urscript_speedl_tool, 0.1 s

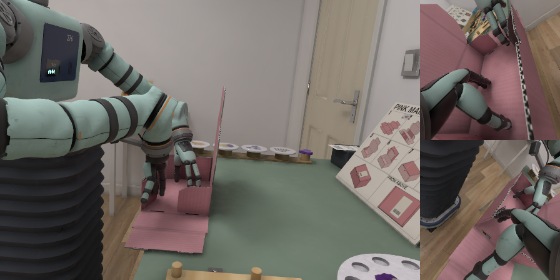R -104 276 631, -1 97 -25, 7 26 96, 81, tips 13 -25 95, 18 103 95, 3 104 97. L -46 303 808, 2 100 -1, -55 2 84, 77, tips 13 4 104, 18 -84 106, 4 -86 105. Base. Camera 1117, 2 21 98, 100 -8 0

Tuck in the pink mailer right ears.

speedl(in_tool([-0.049, -0.197, 0.048, -0.08, 0.02, 0.09]), a=5) # right
rq_move(0) # right
set_thumb([0.000, 0.000, 0.000]) # right
set_index([0.000, 0.000, 0.000]) # right
set_middle([0.000, 0.000, 0.000]) # right
speedl(in_tool([0.000, 0.000, 0.000, 0.00, 0.00, 0.00]), a=5) # left
rq_move(17) # left
set_thumb([0.000, 0.000, 0.000]) # left
set_index([0.000, 0.000, 0.000]) # left
set_middle([0.000, 0.000, 0.000]) # left
set_base([0.000, 0.000, 0.00])
